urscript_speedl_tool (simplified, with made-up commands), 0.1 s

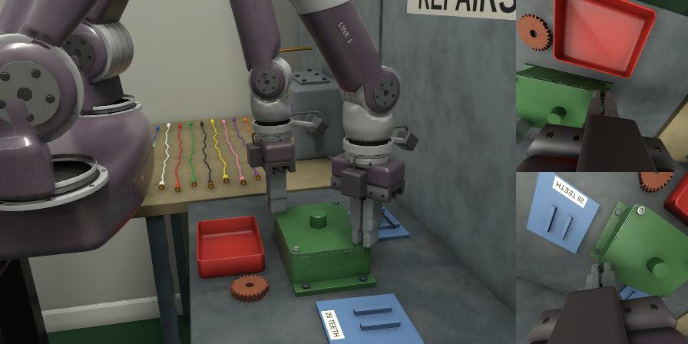R 143 353 662, -1 100 0, -73 -1 68, 9. L 14 353 798, 0 100 -1, -19 1 98, 9. Base. Camera 428, -2 34 94, 100 6 0

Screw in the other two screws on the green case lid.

right: speedl(in_tool([0.000, 0.000, 0.000, 0.00, 0.00, 0.00]), a=5)
right: rq_move(255)
left: speedl(in_tool([0.000, 0.000, 0.000, 0.00, 0.00, 0.03]), a=5)
left: rq_move(255)
set_base([0.000, 0.000, 0.00])
